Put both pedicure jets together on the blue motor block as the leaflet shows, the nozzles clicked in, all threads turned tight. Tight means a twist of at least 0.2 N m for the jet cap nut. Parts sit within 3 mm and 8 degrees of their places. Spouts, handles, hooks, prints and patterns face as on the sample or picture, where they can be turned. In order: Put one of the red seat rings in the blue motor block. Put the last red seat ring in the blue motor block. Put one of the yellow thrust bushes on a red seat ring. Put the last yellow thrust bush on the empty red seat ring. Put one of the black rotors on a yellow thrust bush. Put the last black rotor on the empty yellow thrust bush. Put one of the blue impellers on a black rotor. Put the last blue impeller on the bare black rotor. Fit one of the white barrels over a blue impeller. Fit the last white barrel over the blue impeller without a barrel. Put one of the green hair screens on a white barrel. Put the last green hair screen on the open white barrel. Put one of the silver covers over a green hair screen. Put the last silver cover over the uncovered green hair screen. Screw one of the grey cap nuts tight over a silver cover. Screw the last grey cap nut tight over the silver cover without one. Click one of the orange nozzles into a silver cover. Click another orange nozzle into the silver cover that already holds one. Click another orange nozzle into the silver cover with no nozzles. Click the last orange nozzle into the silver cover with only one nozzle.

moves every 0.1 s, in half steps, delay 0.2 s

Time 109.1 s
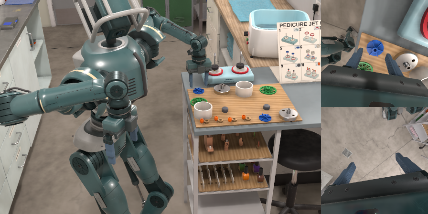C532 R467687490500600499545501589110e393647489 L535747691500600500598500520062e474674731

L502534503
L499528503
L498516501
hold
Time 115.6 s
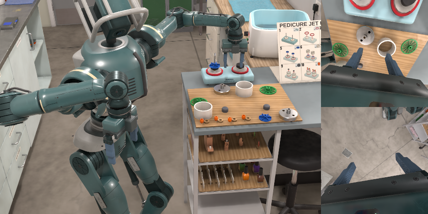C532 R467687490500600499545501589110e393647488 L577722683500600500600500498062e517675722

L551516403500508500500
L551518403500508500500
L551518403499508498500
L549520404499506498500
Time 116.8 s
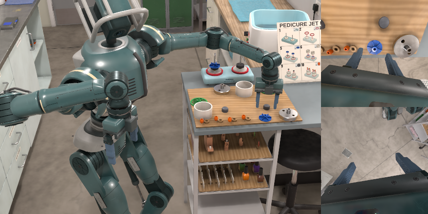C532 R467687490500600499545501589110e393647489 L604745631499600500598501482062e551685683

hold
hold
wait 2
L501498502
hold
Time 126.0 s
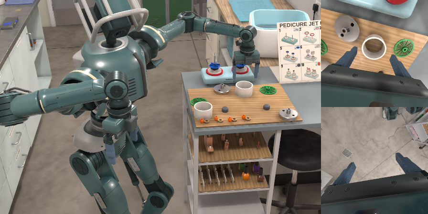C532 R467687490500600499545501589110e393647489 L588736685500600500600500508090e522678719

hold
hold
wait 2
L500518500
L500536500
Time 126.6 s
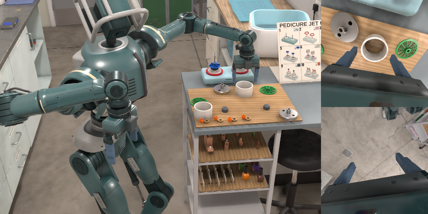C532 R467687490500600499545501589110e393648489 L588740685500600500600500508090e522678719

L500540500
L500530500
L498516501
L498506501
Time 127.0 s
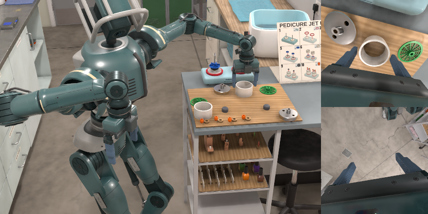C532 R467687490500600499545501589110e393648489 L588747685500600500600500508090e523679718

hold
L500500500500500500485
hold
hold
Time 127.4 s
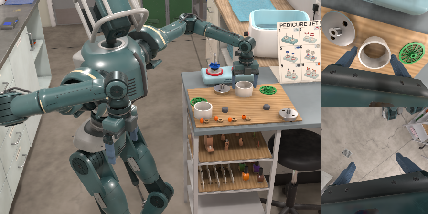C532 R467687490500600499545501589110e393648489 L588747685500600500600500508084e523679718

hold
hold
L502498499500500500495
hold
L500500500
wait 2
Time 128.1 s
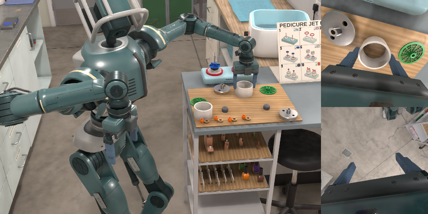C532 R467687490500600499545501589110e393648489 L588747685500600500600500508079e523679718

hold
L500482500
L498460501
L494430506
L488412515
L479406527
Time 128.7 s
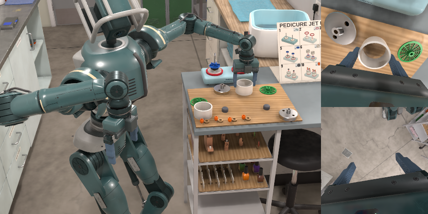C532 R467687490500600499545501589110e393648489 L588742685500600500600500508079e521678719

L468410539
L457420552
L451430561
L444442570
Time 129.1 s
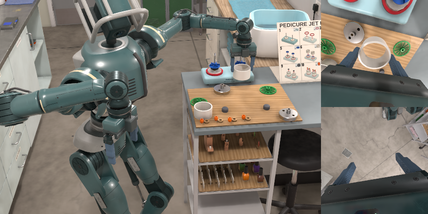C532 R467687490500600499545501589110e393647489 L584724690500600500600500508079e516676722

L439454573e435494524
L435462578
L435472578
L435492578
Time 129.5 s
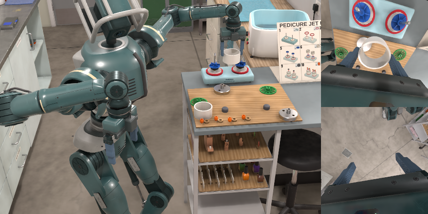C532 R467687490500600499545501589110e393647489 L571711707500600500600500508079e499673729

L440516570e427478507
L461550547
L484574519
L496570505
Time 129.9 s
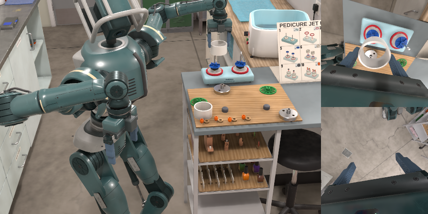C532 R467687490500600499545501589110e393648489 L558711722500600500600500508079e484670731

L498546501
L500522500
hold
hold
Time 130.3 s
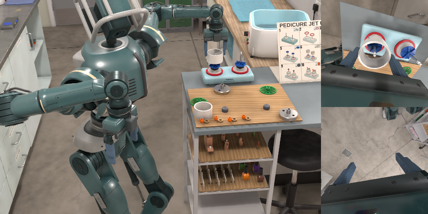C532 R467687490500600499545501589110e393648489 L556724724500600500600500508079e482670731

hold
L500514500
L500530500
L500536500
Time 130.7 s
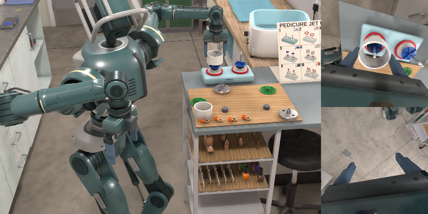C532 R467687490500600499545501589110e393648489 L557725724500600500600500508079e482670731

L501536502
L501528502
L500522500
L500520500
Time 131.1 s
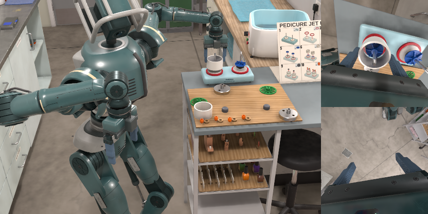C532 R467687490500600499545501589110e393648489 L557732724500600500600500508079e483670731

L500520500
L500514500
hold
hold
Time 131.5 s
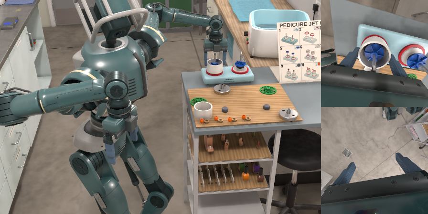C532 R467687490500600499545501589110e393648489 L557736724500600500600500508079e483670731

L500500500500500500510
L500500500500500500508
hold
hold
L500496500
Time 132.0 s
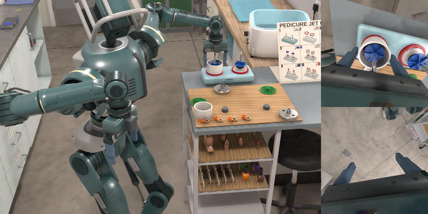C532 R467687490500600499545501589110e393648489 L557736724500600500600500508087e483670731

L500476500
L499452498
L498428492501498502500e496502500
L496416482501494502503
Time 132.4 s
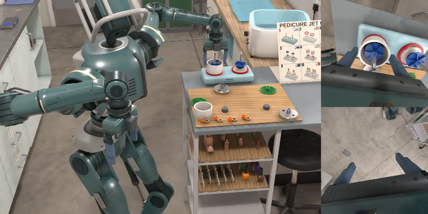C532 R467687490500600499545501589110e393648489 L557731724500600500600500508087e483669731

L490436450503486501500
L481468420503476501500
L477492401504470502500
L478504399504468502500
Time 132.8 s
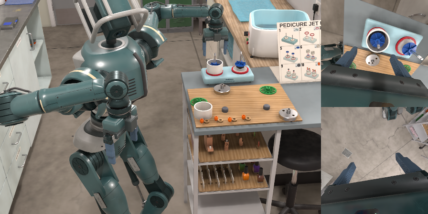C532 R467687490500600499545501589110e393648489 L554718714500600502598500518090e482669731

L478510399504468502500e528504499
L478514399504468502500e539512499
L477514397504468502500
L478514399504468502500
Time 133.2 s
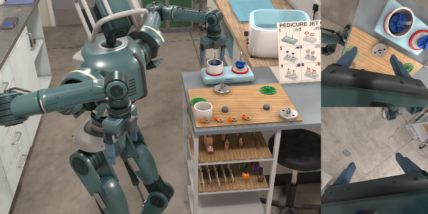C532 R467687490500600499545501589110e393647489 L549720692498600505592500540090e488670731

L476516400502468503500
L476516400502468503500
L479514400502468503500
L478516399502468503500
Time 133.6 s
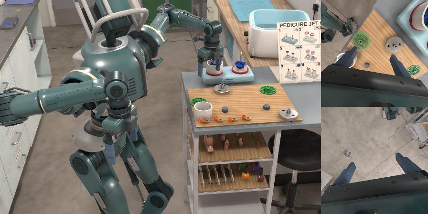C532 R467687490500600499545501589110e393647489 L544723671495600507580500560090e503671728

L479522400502468503500
L477528406502468503500
L481542415502468503500
L484556428502470503500
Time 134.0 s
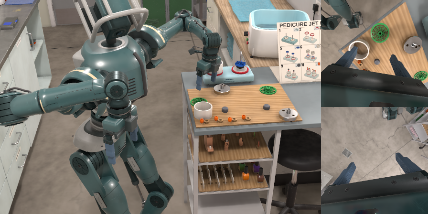C532 R467687490500600499545501589110e393647489 L539728650491599508564500577090e524678718

L491554454501478502500
L495544480
L497526495498496501500
hold
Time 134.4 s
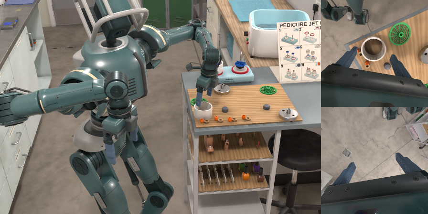C532 R467687490500600499545501589110e393647489 L537737640488599508552500586090e533683710

hold
hold
L501518502
L501536502
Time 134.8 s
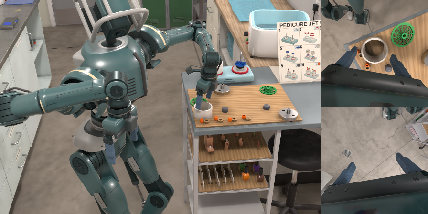C532 R467687490500600499545501589110e393647489 L537740639488599507551501586090e533684710

L501540502
L500530500
L500516500
hold
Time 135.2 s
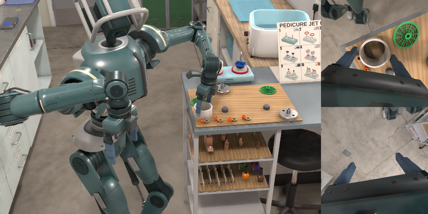C532 R467687490500600499545501589110e393647489 L537747640487599507551501586090e533686710

hold
L500500500500500500485
hold
hold
hold
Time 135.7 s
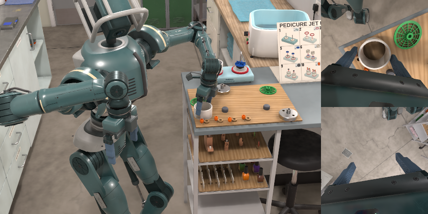C532 R467687490500600499545501589110e393647489 L537747640488599507551501586082e533686710

hold
L500500500500500500496
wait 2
L500482500
L502460503
L507434512500504500500
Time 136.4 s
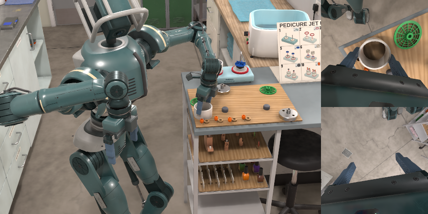C532 R467687490500600499545501589110e393647489 L537746640487599507551501586078e533686710

L515418524500510500500
L525418541502512499500
L536424558502512499500
L542442573500510500500
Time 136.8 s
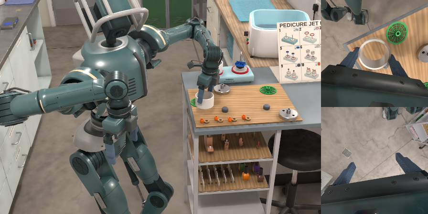C532 R467687490500600499545501589110e393647489 L540730645488599507556500583078e529681713

L549458583500512500500
L552468588502512499500
L552476588502512499500
L553480590502512499500
